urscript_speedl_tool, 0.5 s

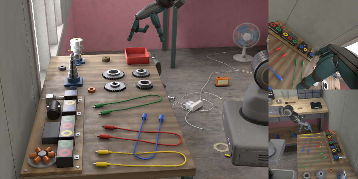R 33 370 1138, 0 100 0, -100 0 9, 60, tips 13 -11 103, 13 89 104, 5 36 64. Camera 645, 0 43 90, 100 0 0

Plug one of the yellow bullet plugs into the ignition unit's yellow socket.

speedl(in_tool([0.075, 0.032, 0.061, -0.08, -0.07, -0.35]), a=5)
rq_move(156)
set_thumb([0.001, 0.040, -0.026])
set_index([-0.002, -0.044, -0.027])
set_middle([0.000, 0.000, 0.000])
